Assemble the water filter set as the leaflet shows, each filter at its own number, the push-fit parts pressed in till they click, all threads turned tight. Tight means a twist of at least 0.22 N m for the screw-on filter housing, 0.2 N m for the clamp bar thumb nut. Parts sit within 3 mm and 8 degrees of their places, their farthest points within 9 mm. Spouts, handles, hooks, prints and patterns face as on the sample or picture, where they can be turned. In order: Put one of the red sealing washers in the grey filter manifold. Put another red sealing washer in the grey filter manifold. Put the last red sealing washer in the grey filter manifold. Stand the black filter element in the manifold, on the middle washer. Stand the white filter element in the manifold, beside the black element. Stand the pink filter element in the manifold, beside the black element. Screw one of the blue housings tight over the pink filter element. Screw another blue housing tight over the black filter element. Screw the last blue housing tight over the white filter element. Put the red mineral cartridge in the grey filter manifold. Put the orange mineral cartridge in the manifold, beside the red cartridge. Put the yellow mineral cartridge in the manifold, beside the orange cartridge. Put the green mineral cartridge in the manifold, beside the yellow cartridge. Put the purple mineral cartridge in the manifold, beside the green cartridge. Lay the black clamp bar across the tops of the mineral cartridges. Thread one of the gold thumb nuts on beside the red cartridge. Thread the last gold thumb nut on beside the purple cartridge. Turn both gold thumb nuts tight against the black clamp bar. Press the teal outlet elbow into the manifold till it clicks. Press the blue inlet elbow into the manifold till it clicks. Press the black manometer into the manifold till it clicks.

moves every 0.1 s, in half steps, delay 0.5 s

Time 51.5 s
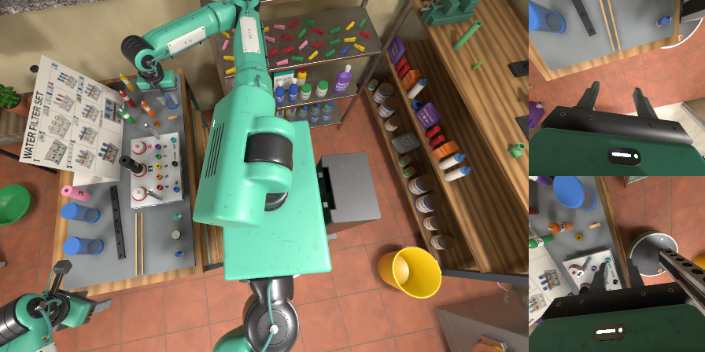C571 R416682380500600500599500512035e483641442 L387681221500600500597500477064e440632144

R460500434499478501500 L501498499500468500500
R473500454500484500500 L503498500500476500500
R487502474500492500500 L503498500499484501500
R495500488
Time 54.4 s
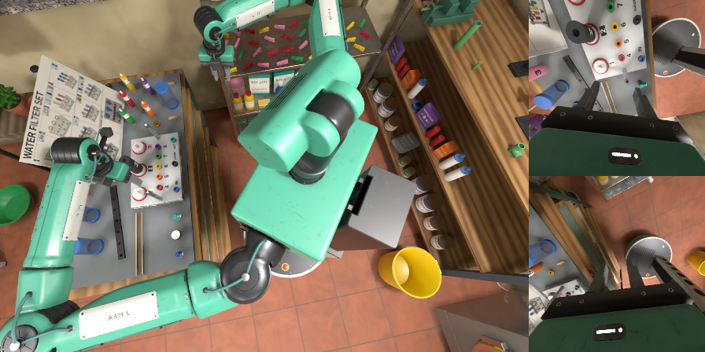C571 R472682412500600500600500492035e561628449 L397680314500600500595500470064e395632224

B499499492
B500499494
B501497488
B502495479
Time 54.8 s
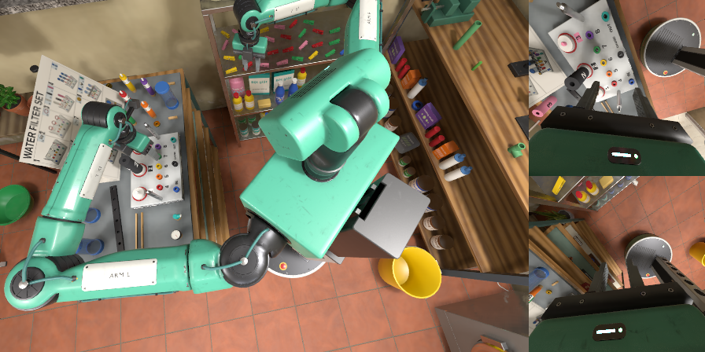C571 R495682419500600500598500478035e585628444 L407680333500600500590500457064e393632242

B502493471
B502492463
B503490456
B504489449
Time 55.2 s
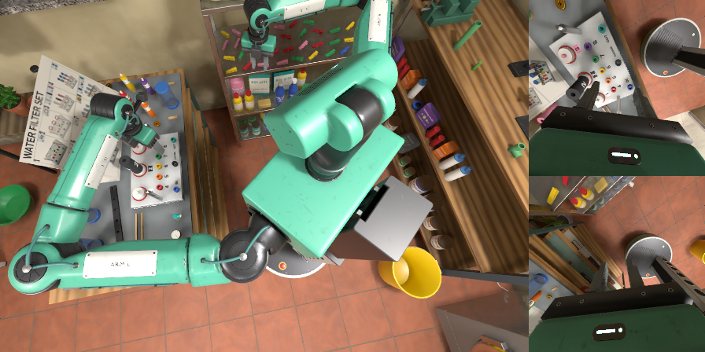C571 R500682420500600500597500475035e590628444 L409681337500600500589500454064e392632247

B504487442
B504486435
B504484431
B504484427
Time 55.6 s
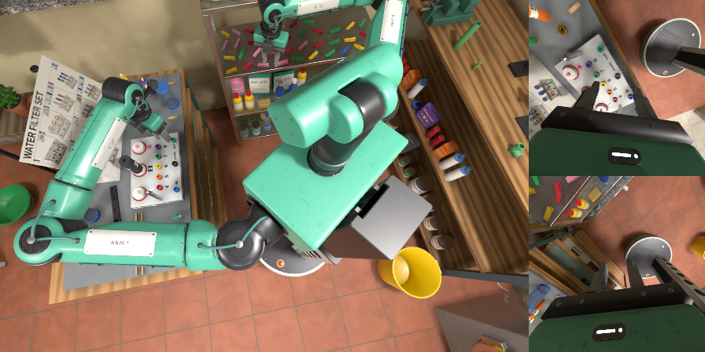C571 R512682426500600500595500467035e603628442 L415681351500600500585500448064e390632260

B504483424
B504482419
B505482419
B505481416
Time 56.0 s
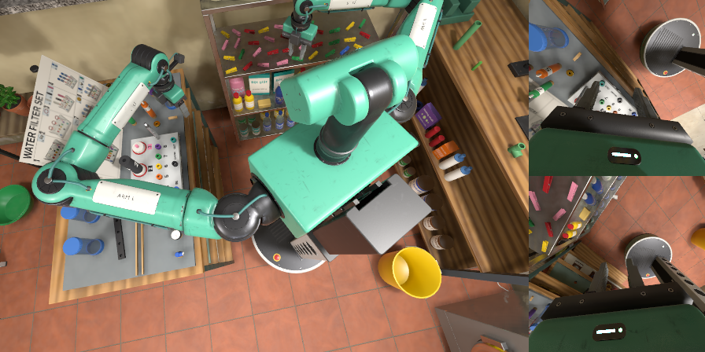C571 R538682435500600500588500452035e631628435 L430681377500600500575500434064e391632293

B505481417
B504482419
B504482419
B505482421
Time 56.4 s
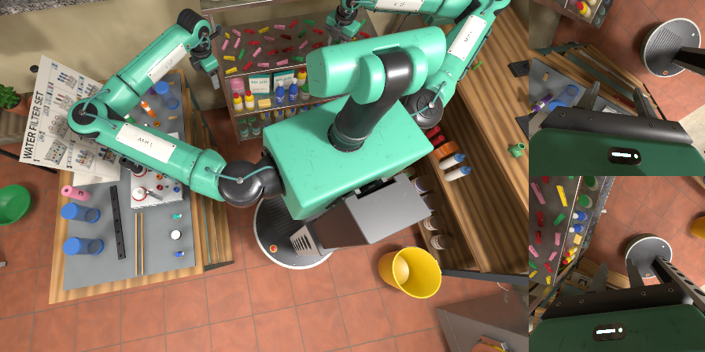C571 R576682439500600500574500433035e666628418 L457681408500600500558500418064e399632334

B505483425
B504485429
B504486434
B504486438
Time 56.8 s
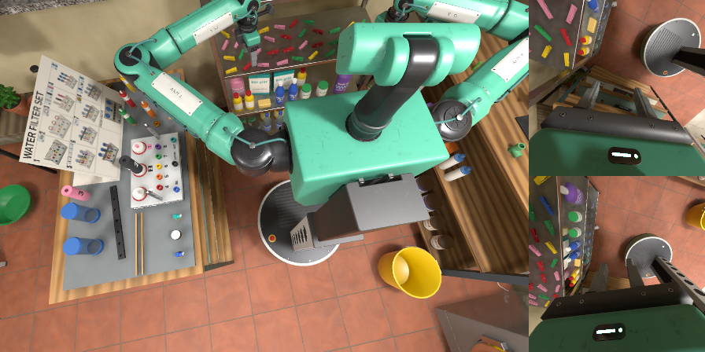C571 R622682433500600500553500415035e706628383 L499681436500600500533500406064e426632386

B503487445
B503489451
B503491458
B502493466
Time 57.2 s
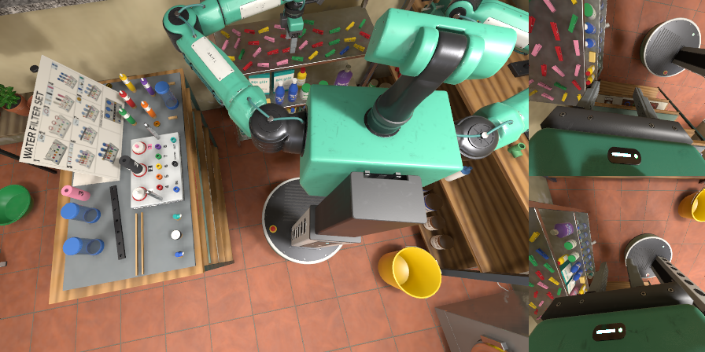C571 R653682421500600500535500406035e722628360 L533681448500600500513500401064e447632409

B501495474
B501496482
B501498490
hold
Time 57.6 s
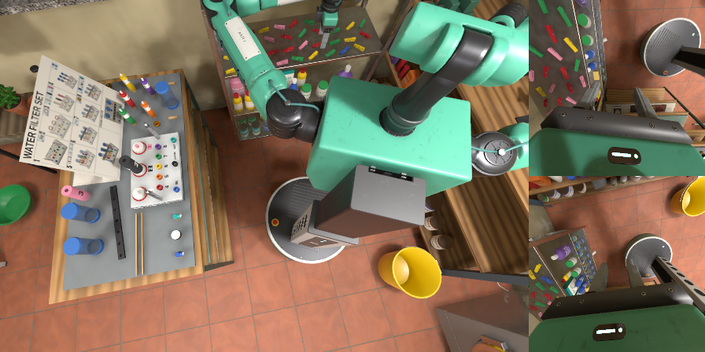C571 R678682404500600500517500401035e737628329 L566680452500600500495500400064e477632433

hold
hold
R497498497
hold
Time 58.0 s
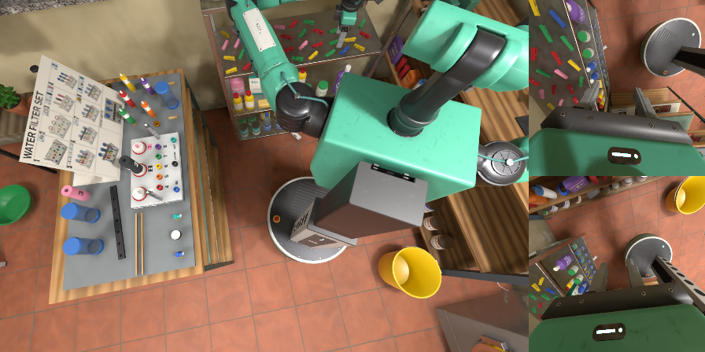C571 R686682396500600500510500401035e739628321 L577680453500600500488500401064e485632438

hold
hold
hold
R499500499 L499500499
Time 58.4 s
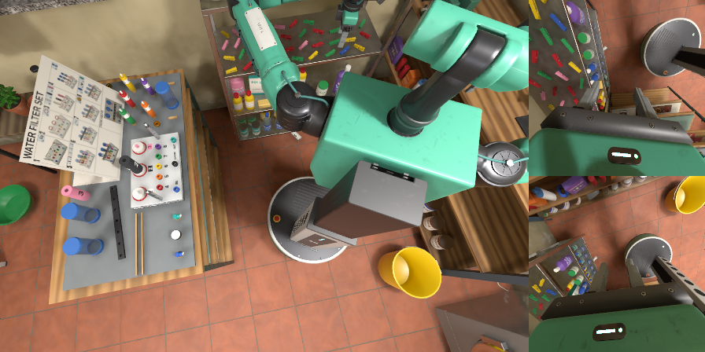C571 R687682396500600500509500400035e739628320 L578681453500600500487500401064e486632438

R499506499e498508504 L499506499e504508502
R499512499e498516504 L499514499e503516503
R499520499e498524504 L499520499e501524501
R499526499e500528503 L499526499e501530501
R497534497e500536503 L497534497e501538501
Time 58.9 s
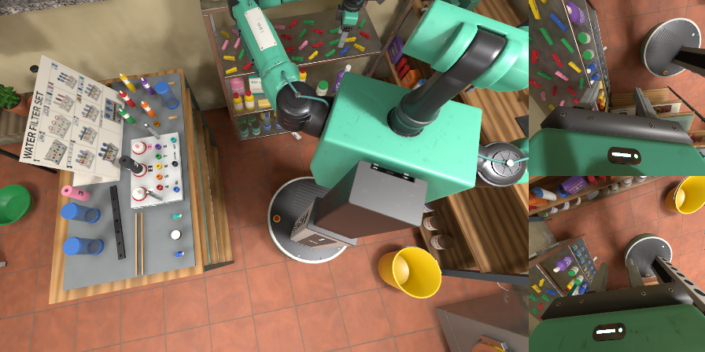C571 R687682396500600500510500400035e739628320 L578681453500600500487500401064e486632438

R497540497e498542504 L497540497e501542501
R499548499e500548506 L499548499e504550502
R499550499e500548506 L499550499e504550502
R499548499e500544503 L499548499e504546502
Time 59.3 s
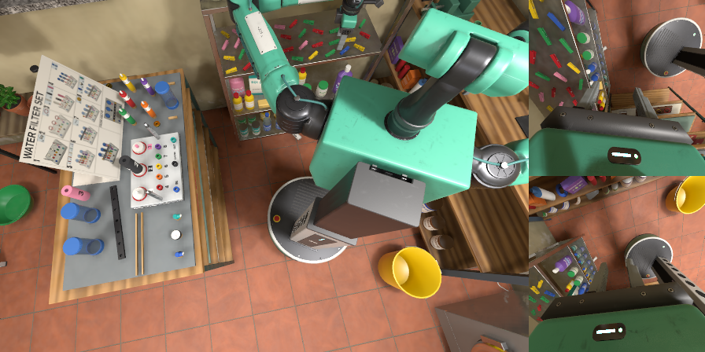C571 R687686396500600500510500400035e739631320 L578685453500600500487500401064e486634438

R499544499e500546503 L499546499e503546500
R499542499e500546503 L499542499e504546502
R497544497e500546503 L499542499e504548502
R499542499e500546503 L499542499e503546500
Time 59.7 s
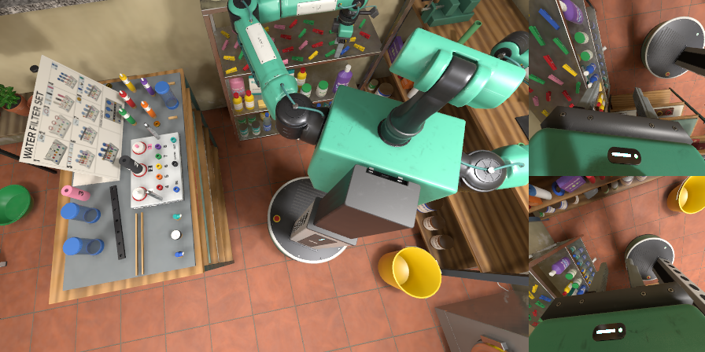C571 R687696396500600500509500400035e739639320 L578694453500600500487500401064e486644438

R499544499e500546503 L499546499e503546500
R499546499e500546503 L499546499e501548501
R499544499e500546503 L499544499e501548501
R499544499e500546503 L497544497e503548500
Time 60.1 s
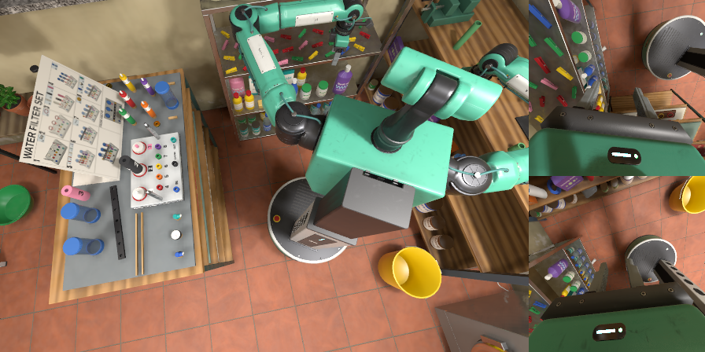C571 R687706396500600500510500400035e739649320 L578705453500600500487500401064e486654438

R499540499e500546503 L500540497e503546500
R499542499e500546503 L500540497e504546502
R499544499e500546503 L499544499e503546500
R499544499e500546503 L499546499e501548501
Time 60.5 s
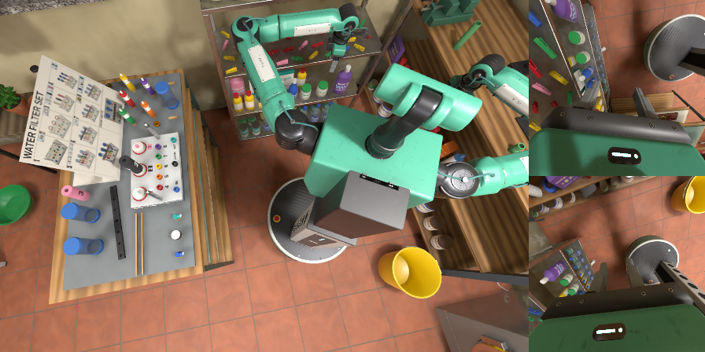C571 R687717396500600500510500400035e739662320 L578716453500600500487500401064e486666438

R499544499e500546503 L499544499e501548501
R499544499e500546503 L499544499e501546501
R499544499e500546503 L499544499e501546501
R499542499e500546503 L499542499e501546501
